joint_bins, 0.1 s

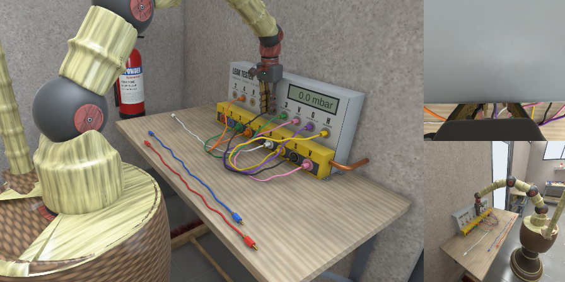R joints -2 36 21 63 -2 53 16, 793 16 154, 12 -3 -99, -22 -97 0, 16. Torso joints 252. Base. Camera -175 -527 527, 68 59 -43, 66 -75 4

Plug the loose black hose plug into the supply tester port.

128 128 128 128 128 128 128 52 128 128 128 128
